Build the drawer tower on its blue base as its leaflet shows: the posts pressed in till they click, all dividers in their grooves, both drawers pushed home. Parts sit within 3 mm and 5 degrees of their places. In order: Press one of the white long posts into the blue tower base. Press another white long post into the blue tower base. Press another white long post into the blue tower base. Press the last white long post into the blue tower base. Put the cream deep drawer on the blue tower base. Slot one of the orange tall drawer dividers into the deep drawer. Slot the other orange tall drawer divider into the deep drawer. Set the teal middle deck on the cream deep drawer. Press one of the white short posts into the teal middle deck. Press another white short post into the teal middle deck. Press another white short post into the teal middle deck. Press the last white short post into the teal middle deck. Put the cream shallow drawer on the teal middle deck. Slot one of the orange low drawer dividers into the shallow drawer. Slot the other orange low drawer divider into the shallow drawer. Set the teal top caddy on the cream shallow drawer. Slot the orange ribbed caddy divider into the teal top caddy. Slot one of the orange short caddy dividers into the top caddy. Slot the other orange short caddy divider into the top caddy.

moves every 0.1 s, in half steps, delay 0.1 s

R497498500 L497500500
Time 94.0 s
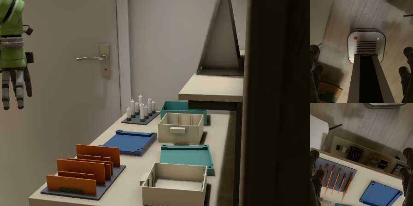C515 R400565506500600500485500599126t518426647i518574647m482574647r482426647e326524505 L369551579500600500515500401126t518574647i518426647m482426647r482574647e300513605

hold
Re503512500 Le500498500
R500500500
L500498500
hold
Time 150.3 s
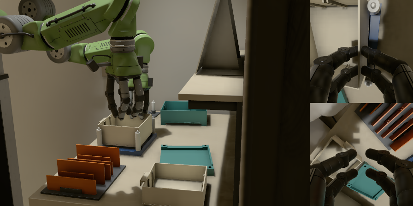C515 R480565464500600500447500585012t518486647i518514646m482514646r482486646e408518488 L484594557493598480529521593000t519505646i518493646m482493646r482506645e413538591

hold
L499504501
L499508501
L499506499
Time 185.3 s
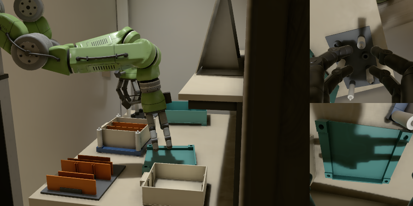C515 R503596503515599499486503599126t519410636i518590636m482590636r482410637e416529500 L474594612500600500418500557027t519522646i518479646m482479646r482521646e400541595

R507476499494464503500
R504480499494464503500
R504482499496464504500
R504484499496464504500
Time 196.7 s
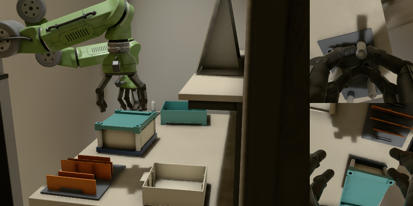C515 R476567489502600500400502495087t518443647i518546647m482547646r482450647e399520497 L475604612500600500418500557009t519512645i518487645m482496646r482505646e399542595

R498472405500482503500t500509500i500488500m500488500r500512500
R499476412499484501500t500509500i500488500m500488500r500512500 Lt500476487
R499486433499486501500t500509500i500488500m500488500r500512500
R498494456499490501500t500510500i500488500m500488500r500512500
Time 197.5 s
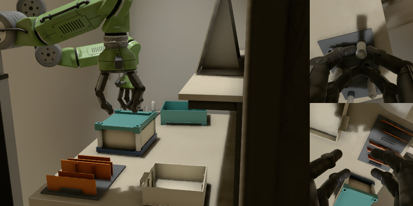C515 R476563470500600500401500483036t518467647i518519647m482520647r482477647e403515491 L474604611500600500418500557009t519512645i518487645m482496646r482505646e399542594

Rt500513500i500497500m500495500r500505500
Rt500513500m500498500r500504500
Rt500503499i500495499m500494499r500505499
Rt500505497i500489496m500489496r500513496
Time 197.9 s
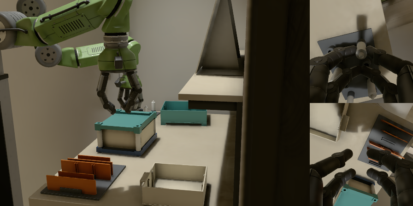C515 R476563470500600500401500483018t518481647i518515647m482515646r482484647e403515491 L474604611500600500418500557009t519512645i518487645m482496646r482505646e399542594

Rt500502499i500498499m500498499r500502499 L497496500
Rt500508499i500494498m500495498r500506498 L497492500
Rt500511498i500490496m500490496r500510496 L499486501
Rt500498501i500506502m500505502r500495502 L500478500
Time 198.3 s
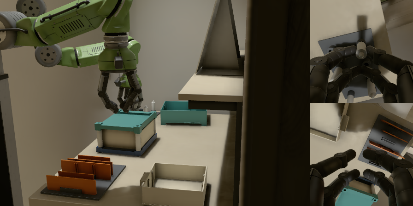C515 R476563470500600500401500483000t518490644i518505643m482506643r482493643e403515491 L474602612500600500418500558009t519512645i518487645m482496646r482505646e399542594

Rt500496502i500509503 L500468494
L499458484
Rm500504501 L503450465
L506446438
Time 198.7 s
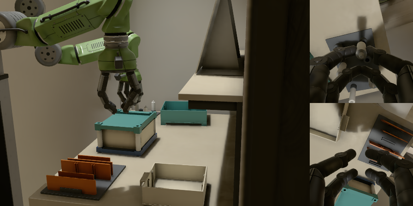C515 R476563470500600500401500483014t518485647i518515646m482514646r482485647e403515491 L475594608500600500418500557009t519512645i518487645m482496646r482505646e399541595

L510448418
L513454407
L514462402
L514468399
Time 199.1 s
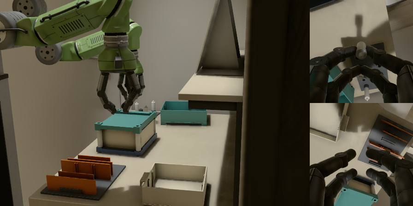C515 R476563470500600500401500483014t518485647i518515647m482515646r482485647e403515491 L478583586500600501418500557009t519512645i518487645m482496646r482505646e403540594

L512472397
L512474397
L514476396
L514480396
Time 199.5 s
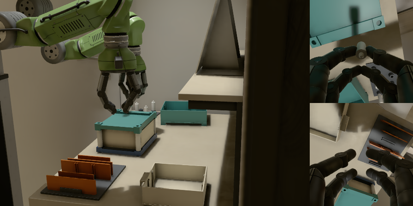C515 R476563470500600500401500483014t518485647i518515647m482515646r482485647e403515491 L481578564500600501418500557009t519512645i518487645m482496646r482505646e411538591

L513482394
L513486394
L514488393
L515490395
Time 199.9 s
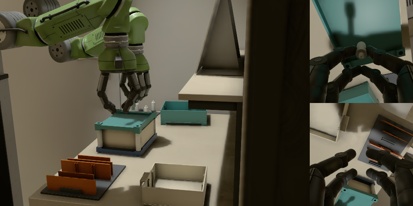C515 R476563470500600500401500483014t518485647i518515647m482515646r482485647e403515491 L485576542500600501418499557009t519512645i518487645m482496646r482505646e421536582

L514496396
L512504400
L510510418
L507516445
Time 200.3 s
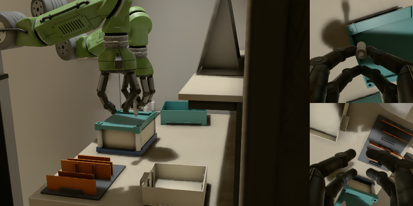C515 R476563470500600500401500483014t518485647i518515647m482515646r482485647e403515491 L487577523500600501418499557009t519512645i518487645m482496646r482505646e429533571

L501516472
L500508492
hold
hold
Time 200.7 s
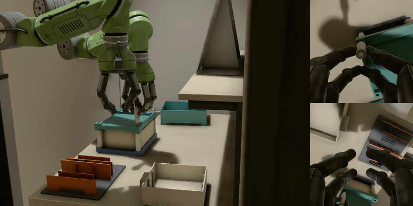C515 R476563470500600500401500483014t518485647i518515647m482515646r482485647e403515491 L488579520500600500418500557009t519512645i518487645m482496646r482505646e430533569

hold
hold
hold
L498498504
L498498504
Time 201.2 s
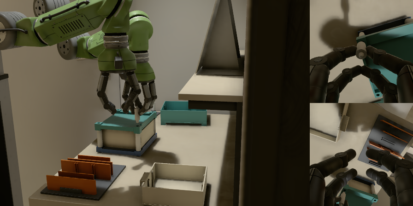C515 R476563470500600500401500483014t518485647i518515647m482515646r482485647e403515491 L488579520500600500418500557009t519512645i518487645m482496646r482505646e430533569

hold
hold
L499508501
L497516503
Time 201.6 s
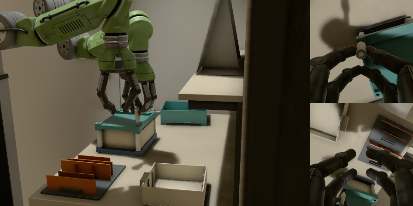C515 R476563470500600500401500483014t518485647i518515647m482515646r482485647e403515491 L488580521500600500418500557009t519512645i518487645m482496646r482505646e430533569

L497516503500502500500
L497512503
L499512501
L499514501
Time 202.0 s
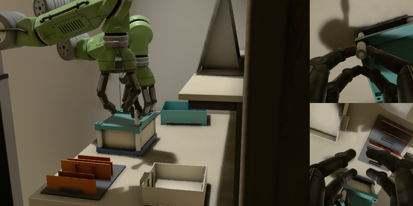C515 R476563470500600500401500483014t518485647i518515647m482515646r482485647e403515491 L488583521500600500419500558009t519512645i518487645m482496646r482505646e429534570

L497516503
L496518504
L494524505
L495530507
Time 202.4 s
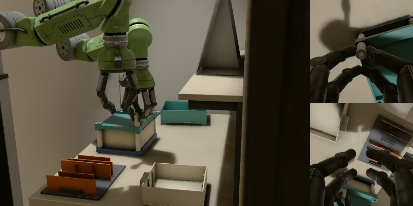C515 R476563470500600500401500483014t518485647i518515647m482515646r482485647e403515491 L488585521500600499419501558009t519512645i518487645m482496646r482505646e429534570

L494528505
hold
L496518504
L497506503
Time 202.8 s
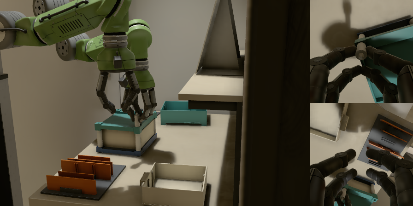C515 R476563470500600500401500483014t518485647i518515647m482515646r482485647e403515491 L488585521500600498419501558009t519512645i518487645m482496646r482505646e429534570

L497498503
L499492501
L499490501
L497488503
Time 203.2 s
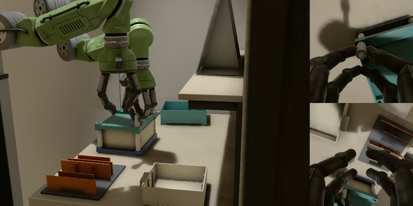C515 R476563470500600500401500483014t518485647i518515647m482515646r482485647e403515491 L488584521500600500419500558009t519512645i518487645m482496646r482505646e429534570

hold
hold
hold
L500498500
hold
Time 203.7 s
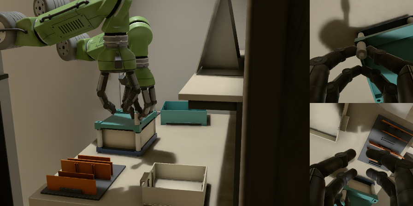C515 R476563470500600500401500483014t518485647i518515647m482515646r482485647e403515491 L488583521500600500419500558009t519512645i518487645m482496646r482505646e429534570

L499502501
L497506500t500481490i500528485m500529481r500471482
Lt500493497i500510496m500511495r500489495
Lt500501500i500499500m500499500r500501500
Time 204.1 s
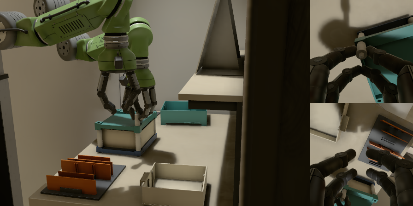C515 R476563470500600500401500483014t518485647i518515647m482515646r482485647e403515491 L488584521500600500419500558010t519513645i518487645m482495646r482505646e429534570

Lt500501500m500499500
Lt500502500i500499500m500499500r500501500
Lt500502500i500499500m500499500r500501500
Lt500506500i500495500m500494500r500506500
Lt500508500i500491500m500486499r500513499
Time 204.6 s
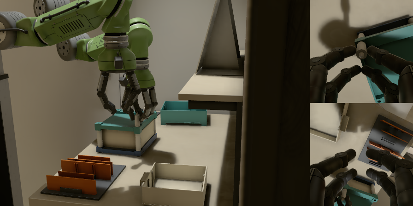C515 R476563470500600500401500483014t518485647i518515647m482515646r482485647e403515491 L488584521500600500419500558021t519519646i518482646m482490647r482510647e429534570

Lt500505501i500493501r500512500
Lt500501501i500497501m500491500r500509500
Li500501500
L499488501i500502500
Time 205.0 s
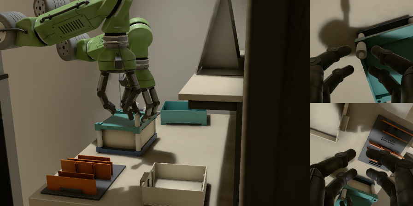C515 R476563470500600500401500483014t518485647i518515647m482515646r482485647e403515491 L488584521500600500419500558029t519522647i518477647m482479647r482521646e429534570

L499474501
L499464501
L498460507
L500464530
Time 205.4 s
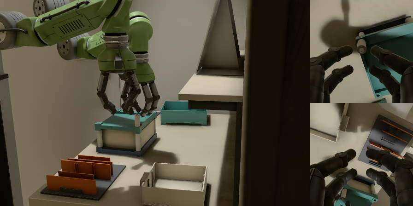C515 R476563470500600500401500483014t518485647i518515647m482515646r482485647e403515491 L488577521500600500419500558027t519521647i518479646m482479647r482521646e430533569

L501472555
L503486581
L503498596
L503508605
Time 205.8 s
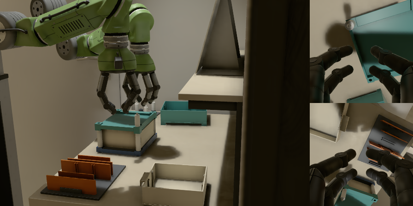C515 R476563470500600500401500483014t518485647i518515647m482515646r482485647e403515491 L488574536500600499419501558027t519521647i518479646m482479647r482521646e426534577

L504514606
L504518606
L504520604
L504520604
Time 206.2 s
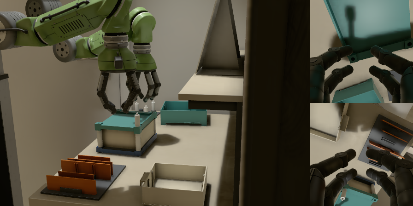C515 R476563470500600500401500483014t518485647i518515647m482515646r482485647e403515491 L490578561500600499419500558027t519521647i518479646m482479647r482521646e421537586

L504522604
L503524602
L503524602
L503524602
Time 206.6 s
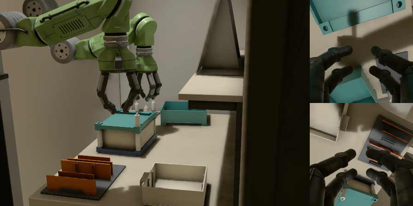C515 R476563470500600500401500483014t518485647i518515647m482515646r482485647e403515491 L491583583500600499419500558027t519521647i518479646m482479647r482521646e417539592

L503526602
L503526602
L505528601
L503528596
